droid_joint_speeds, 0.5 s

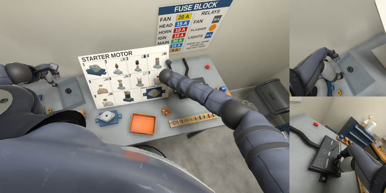R joints 55 -3 -94 56 24 -102 134, 552 -48 43, 12 -16 -98, 41 -89 19, 0, tips 15 48 121, 16 60 127, 7 45 62, -10 43 56, -22 42 51. L joints 70 115 -112 120 25 -37 88, 277 574 160, 0 0 -100, -75 -66 0, 44, tips 15 -17 124, 23 -77 125, 6 -76 125, -10 -40 66, -21 -39 60. Torso joints 858. Base. Head 23 63. Camera 107 25 709, 42 18 -89, 39 -92 0

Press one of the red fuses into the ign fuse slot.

[0.02, 0.05, 0.04, 0.08, 0.03, -0.01, -0.02, 1.00, -0.004, -0.017, 0.009, -0.006, 0.024, 0.015, 0.000, 0.000, 0.000, 0.000, 0.000, 0.000, 0.000, 0.000, 0.000, 0.00, 0.00, -0.01, 0.00, -0.01, 0.00, 0.00, 0.54, 0.000, 0.000, 0.000, 0.000, 0.000, 0.000, 0.000, 0.000, 0.000, 0.000, 0.000, 0.000, 0.000, 0.000, 0.000, 0.001, 0.000, 0.000, 0.000, 0.00, 0.00]
